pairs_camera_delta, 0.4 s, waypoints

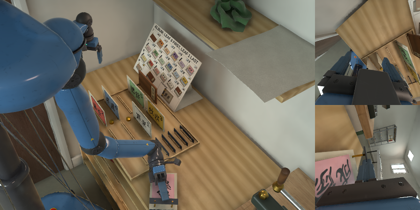R 31 374 1409, 23 83 -52, 1 -53 -85, 1. L -340 -234 1775, -1 70 72, 98 15 -14, 94. Base. Camera 2136, 1 -70 -72

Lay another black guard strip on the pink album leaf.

R: position x=-1 y=+2 z=+3 grip=-1 | L: position x=+0 y=+0 z=+0 | base forward=+0 left=+0 turn_left=+0.0
